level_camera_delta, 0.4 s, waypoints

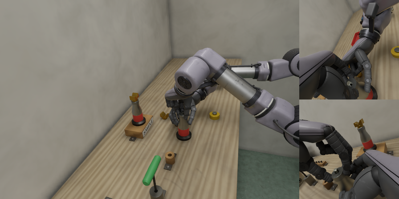R 70 455 605, -17 45 -88, -98 0 19, 31, tips 16 23 124, 22 68 125, 5 70 124, -12 43 56, -28 40 51. L 70 414 600, 0 100 0, 29 0 -96, 21, tips 17 -28 125, 22 -65 126, 5 -63 125, -12 -42 56, -28 -39 51. Base. Camera 522, -6 49 87, 99 13 0

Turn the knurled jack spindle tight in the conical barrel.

R500500499500500500486t502532489i499485496m499489497r500499500l500499500 L500500501500516500486t501470489i499517494m500511496r500499500l500499499 B500500500
